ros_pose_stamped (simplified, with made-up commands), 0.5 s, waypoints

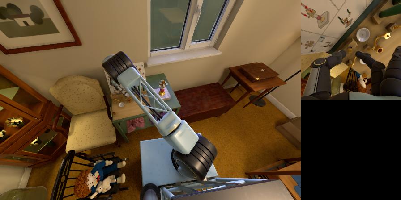R 781 425 897, -2 -3 -100, -66 -75 3, 27, tips 0 -26 176, 30 125 157, 0 24 178, -30 125 157. Base. Head -7 54. Camera 12 194 1741, 58 -7 -81, -13 -99 0
pose: {position: {x: 0.7814, y: 0.4246, z: 0.8968}, orientation: {x: 0.936, y: -0.352, z: -0.003, w: 0.015}}
gripper: {position: 0.0273}
thumb: {thumb_x: 0.0000, thumb_y: -0.0263, thumb_z: 0.1757}
index: {index_x: 0.0303, index_y: 0.1247, index_z: 0.1571}
middle: {middle_x: 0.0000, middle_y: 0.0243, middle_z: 0.1780}
ring: {ring_x: -0.0303, ring_y: 0.1249, ring_z: 0.1566}
base: {forward: 0.0000, left: 0.0000, turn_left: 0.000}
head: {pan: -0.128, tilt: 0.951}

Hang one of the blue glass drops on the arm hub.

pose: {position: {x: 0.7815, y: 0.4252, z: 0.8702}, orientation: {x: 0.936, y: -0.353, z: -0.003, w: 0.015}}
gripper: {position: 0.0175}
thumb: {thumb_x: 0.0000, thumb_y: -0.0213, thumb_z: 0.1757}
index: {index_x: 0.0303, index_y: 0.1248, index_z: 0.1569}
middle: {middle_x: 0.0000, middle_y: 0.0193, middle_z: 0.1780}
ring: {ring_x: -0.0303, ring_y: 0.1243, ring_z: 0.1563}
